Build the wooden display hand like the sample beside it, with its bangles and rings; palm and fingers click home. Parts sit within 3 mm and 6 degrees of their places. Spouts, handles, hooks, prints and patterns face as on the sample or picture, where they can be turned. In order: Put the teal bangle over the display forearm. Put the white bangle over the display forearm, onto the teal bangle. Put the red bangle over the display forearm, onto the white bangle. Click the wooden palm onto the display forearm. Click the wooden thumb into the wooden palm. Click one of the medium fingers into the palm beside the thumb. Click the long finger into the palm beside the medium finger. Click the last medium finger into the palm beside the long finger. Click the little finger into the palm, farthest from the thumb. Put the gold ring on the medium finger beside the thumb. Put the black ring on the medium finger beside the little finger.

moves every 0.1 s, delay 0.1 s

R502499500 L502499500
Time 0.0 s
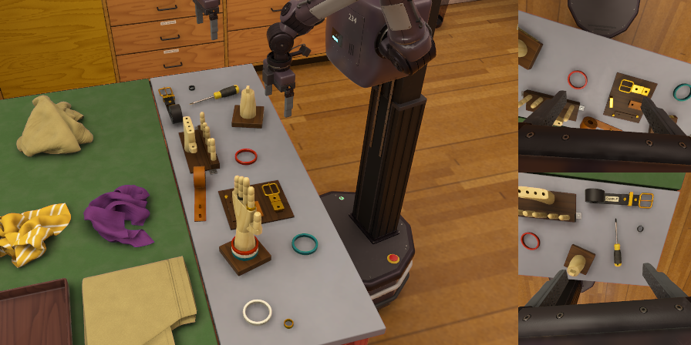C542 R460748693500600500455500589110e515664744 L517762609500600500545500411110e575647579

hold
R501499501 L501500499
R501499503 L501500499
R501498506499501501500
R500498509
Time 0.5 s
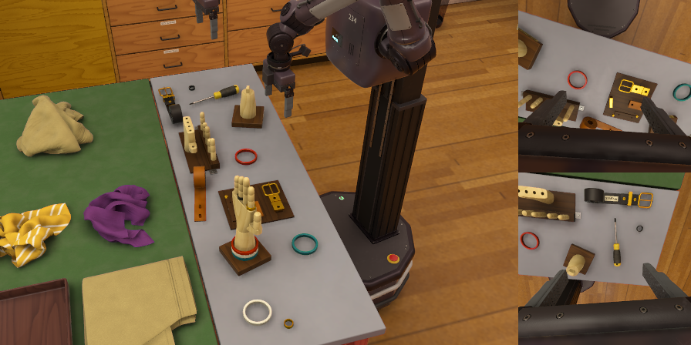C542 R460748695500600500455500589110e515664744 L517762609500600500545500411110e575647579

R500498511498501501500e505501506
R500499513498501501500e507502508
R501499515498502501500e508504510
R501500516497502501500e509506512
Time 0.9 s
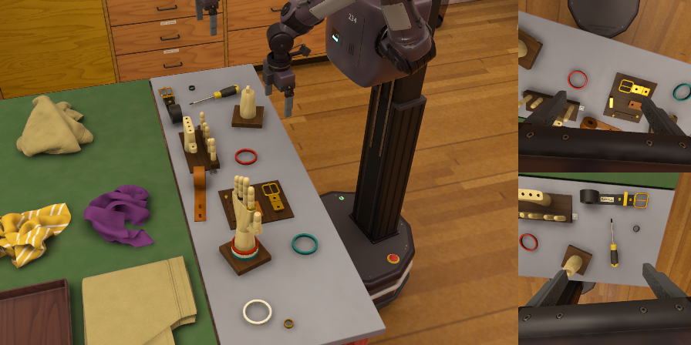C542 R459748700499600497456502590110e518665748 L517762609500600500545500411110e575647579

R502501516496501501500e509508513
R503503517496501501500e509509513
R503504517496501501500
R504506515495500501500
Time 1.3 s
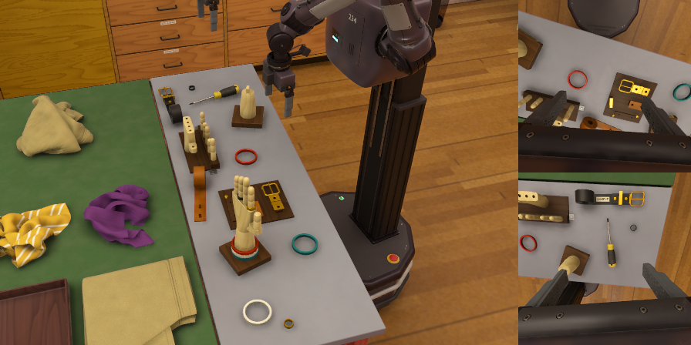C542 R459749708497600490458508591110e523669755 L517762609500600500545500411110e575647579

R506509514495499500500
R507511511494499500500
R507512508493498500500
R508514504493497500500e506521513
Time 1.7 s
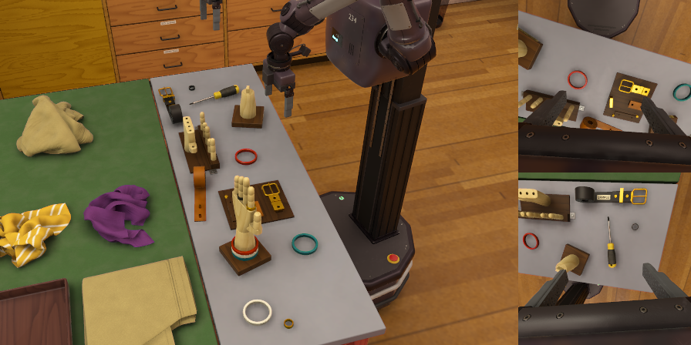C542 R461754714497598481457516589110e528677763 L517762609500600500545500411110e575647579

R508516500493496500500e503524512
R509518495493494500500e501526511
R509519490492492500500e498527509
R509519485492491500500e495529507
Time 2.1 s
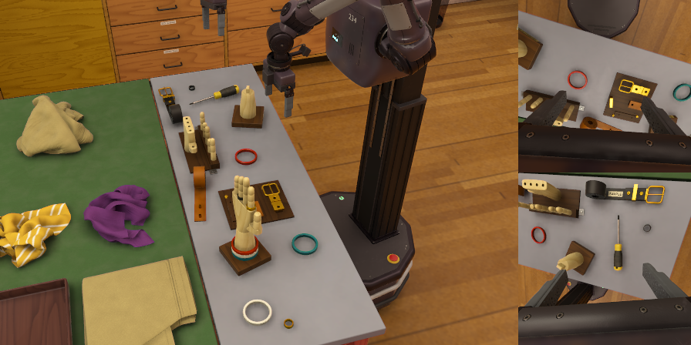C542 R464762713500595470450526583110e530687768 L517762609500600500545500411110e575647579

R509518481492490500500e493529505
R509517477492489500500e490528502
R509516473493487501500e487527500
R509514470494486502500e484527497
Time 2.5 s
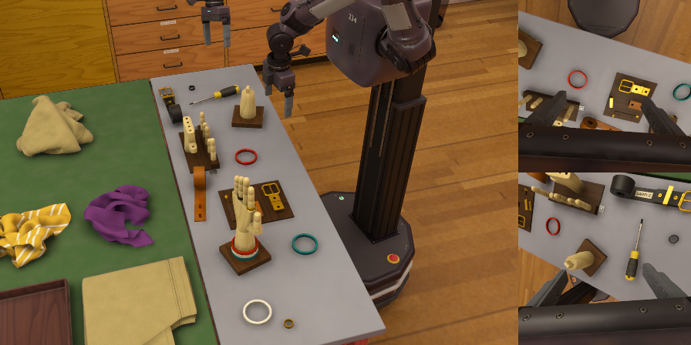C542 R467770704506591458438536569110e528699771 L517762609500600500545500411110e575647579

R509512468494485502500e482523495
R510510467495484503500e480519492
R510509466496483504500
R510506467496482505500
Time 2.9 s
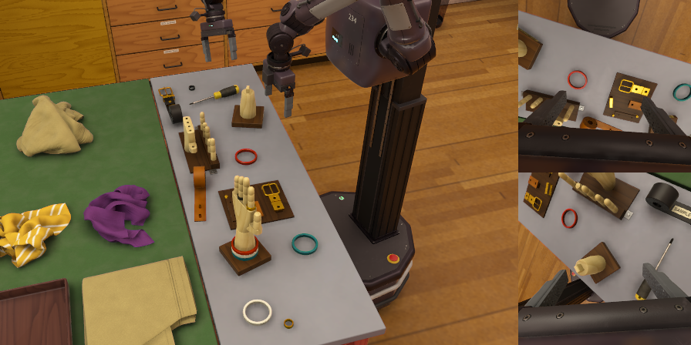C542 R471776690514587453422538549110e521709769 L517762609500600500545500411110e575647579

R510505470497481505500e478508487 Le498500501
R509504472499481505500e477504485
R509502473500480507500e476500484
R508502478501481507500e478496484 Le497501501
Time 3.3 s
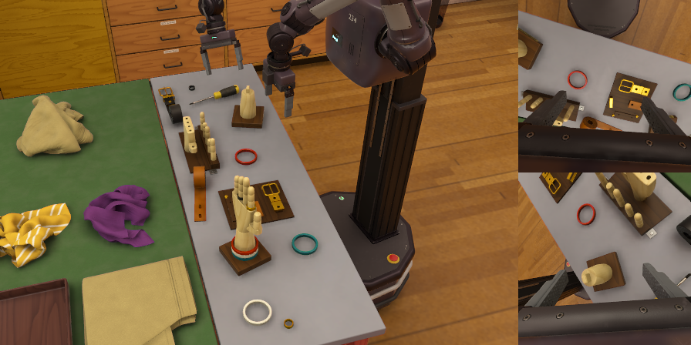C542 R475778677521587455408533522110e512713763 L517762609500600500545500411110e575647579

R507501483502483507500e481493485
R504499486503484507500e482490484 Le499501500
R503500490504484507500e483486482
R501499494505484508500e485485485
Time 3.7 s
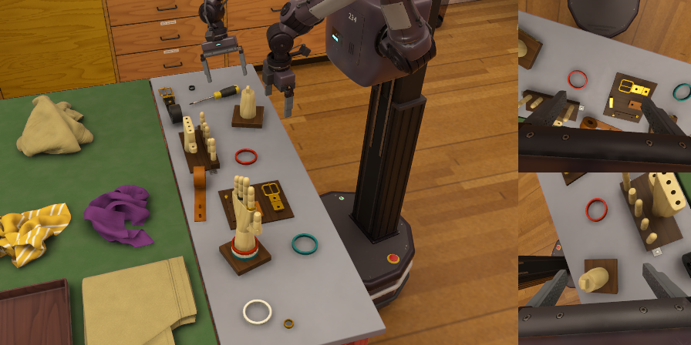C542 R477779670522591464403523498110e504709757 L517762609500600500545500411110e575646579

R500498498505485508500e488485485
R498498501506487508500e490482486
R497497503506488507500e492480487
R496496505506489507500e494481488
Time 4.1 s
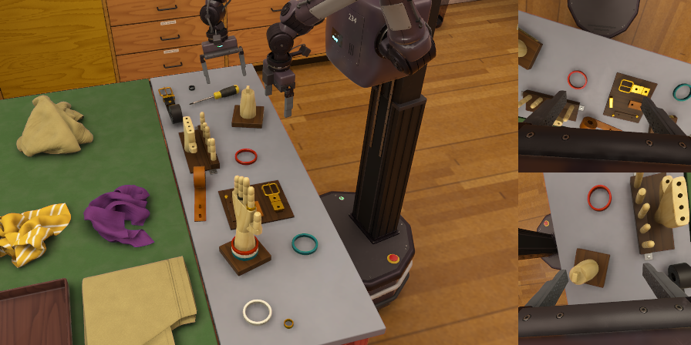C542 R476779669517596477403512478110e499702751 L517762609500600500545500411110e575647579

R494496507507491507500e495482489
R493495508507492506500e496481490
R493495509506492506500e498482491
R493495510506493506500e500483493
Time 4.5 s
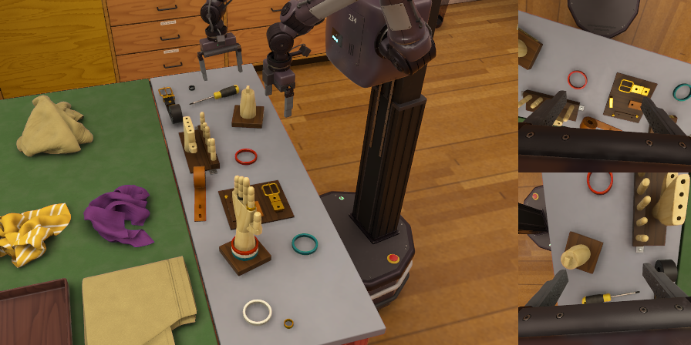C542 R473777672510599488407505465110e497694746 L517762609500600500545500411110e575647579

R494494510505495505500e501484493
R495494509505496504500e500487494
R495495508504496504500e500489494
R495495507504497503500e501490496
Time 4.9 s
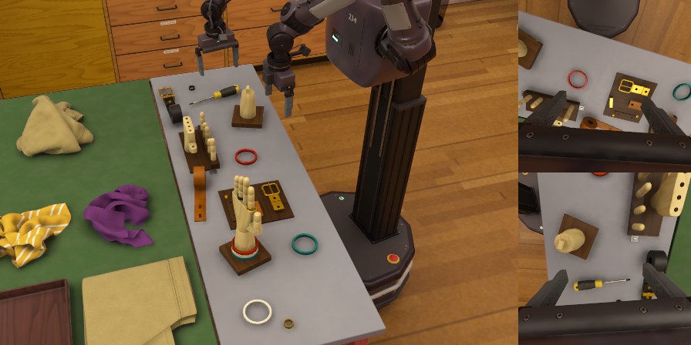C542 R469775677504600496410501457110e498687744 L517762609500600500545500411110e575647579

R497496506503498502500e500493495
R499497504502498502500e500495496
R499497502e500496497
hold
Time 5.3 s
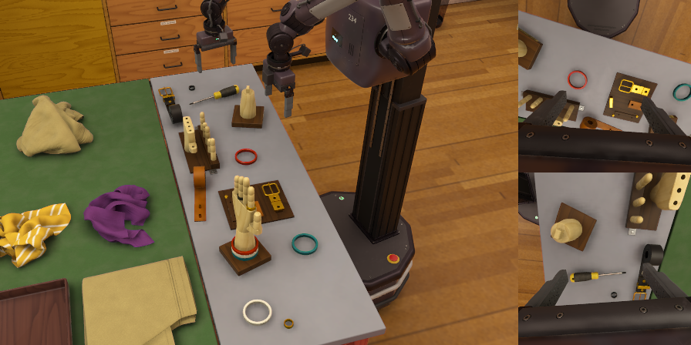C542 R468774679500600500411500454110e499684743 L517762609500600500545500411110e575647579

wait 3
R502499499
R503498499
hold
hold
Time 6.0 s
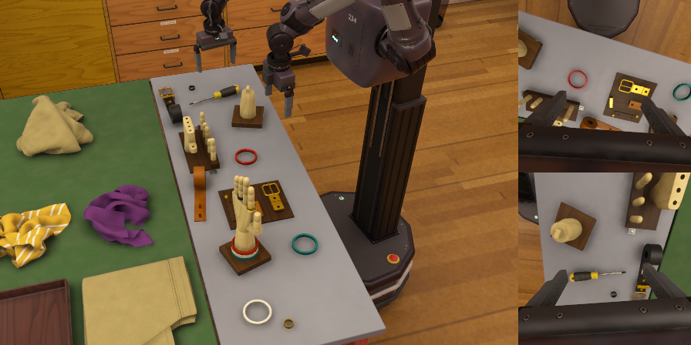C542 R468774679500600500411500454110e499684743 L517762609500600500545500411110e575647579

hold
B500500493
B500500477
B500500460
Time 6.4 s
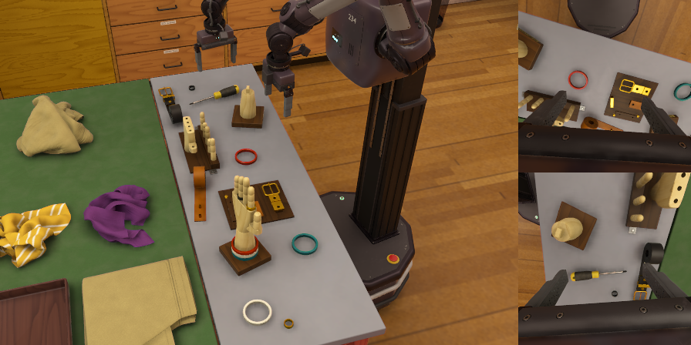C542 R468773681500600500410500456110e499684744 L516762610500600500544500410110e575647579

B500500450
B500500449
B500500458
R502499498 B500500475
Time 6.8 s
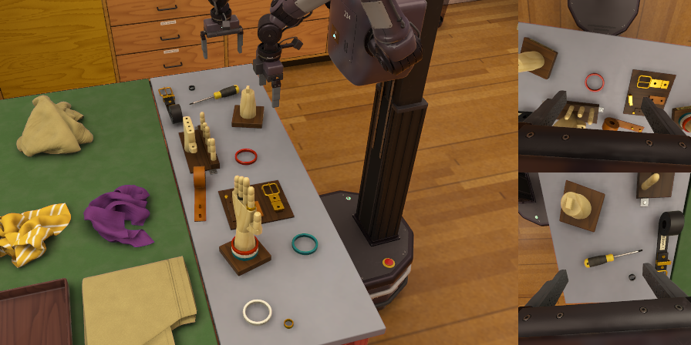C542 R473774700500600499405500469110e512684757 L510762623500600500530500405110e564647583

R502499497501500500500
hold
hold
hold
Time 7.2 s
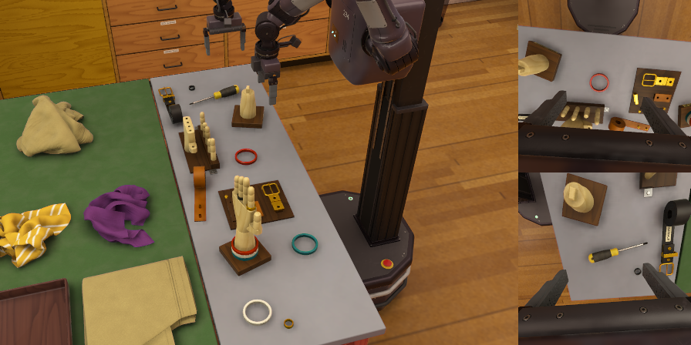C542 R474773703500600500404500472110e516684760 L509762625500600500528500404110e560647585

hold
hold
hold
hold
